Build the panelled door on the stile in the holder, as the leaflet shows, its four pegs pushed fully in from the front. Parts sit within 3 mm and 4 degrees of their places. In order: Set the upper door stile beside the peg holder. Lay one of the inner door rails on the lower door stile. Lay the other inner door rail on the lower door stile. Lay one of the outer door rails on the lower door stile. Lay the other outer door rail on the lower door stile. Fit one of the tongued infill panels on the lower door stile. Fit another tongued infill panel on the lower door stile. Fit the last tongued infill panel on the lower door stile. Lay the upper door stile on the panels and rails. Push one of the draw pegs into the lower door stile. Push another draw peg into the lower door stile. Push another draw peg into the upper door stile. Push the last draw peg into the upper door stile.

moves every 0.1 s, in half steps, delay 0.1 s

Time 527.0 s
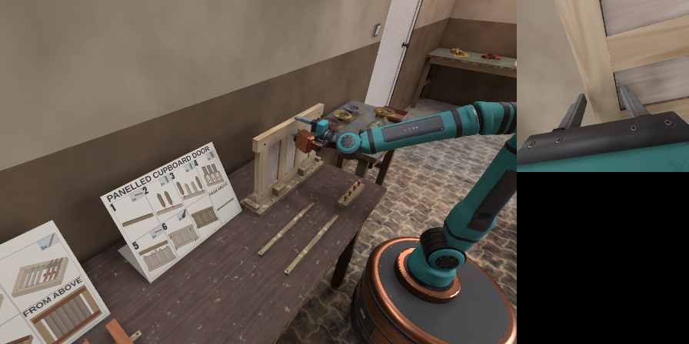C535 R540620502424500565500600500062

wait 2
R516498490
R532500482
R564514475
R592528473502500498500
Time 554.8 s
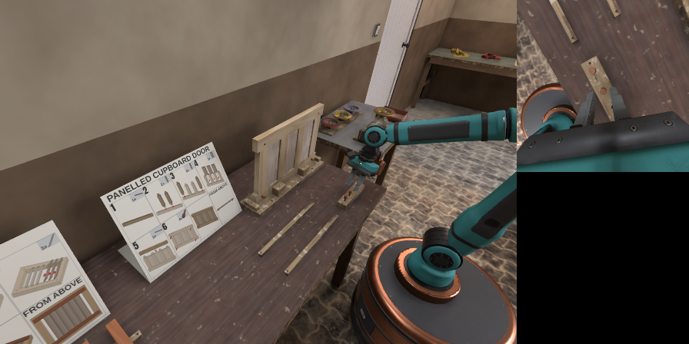C535 R602677475476596484443500582027

hold
R498510498500500504500
R496522496498500506500
R496532496
R496532496
R498522496500500502500
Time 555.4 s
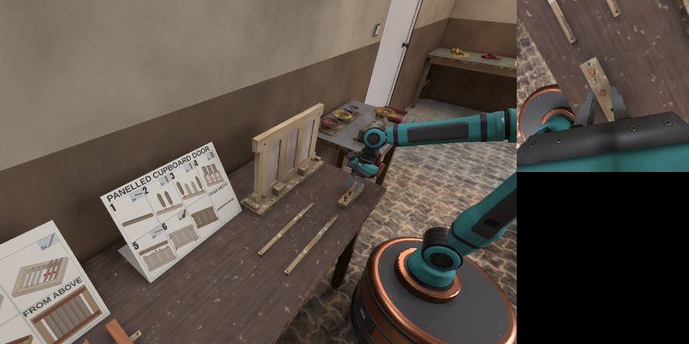C535 R602680475474595483443500582027

R500512498
hold
hold
hold
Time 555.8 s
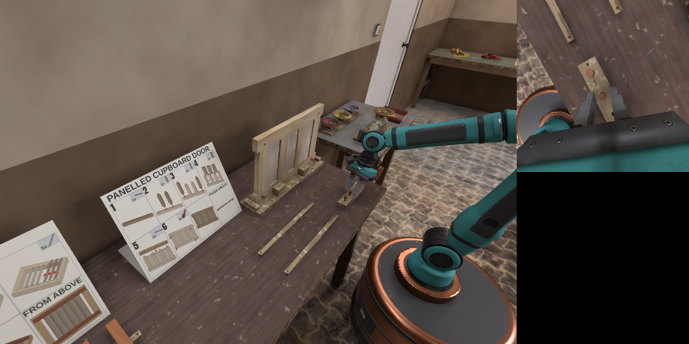C535 R601682475474595483443499582027

R500498498500500500473
hold
R500500498
hold
